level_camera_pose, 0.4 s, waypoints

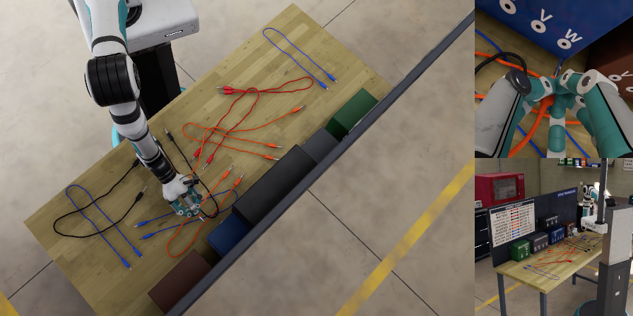R -95 1270 218, 54 57 -62, -83 26 -49, 5, tips 0 -7 144, 9 -2 144, 5 8 144, -5 14 145, -12 -9 145. Base. Camera 1351, 4 95 31, 100 -4 0
R476817305554557438417526451005t500500500i500500500m500500500r500500500l500500500 B500500500

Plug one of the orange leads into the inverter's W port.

R478824301556556439418525448005t500513491i479506484m488482484r510477483l522515483
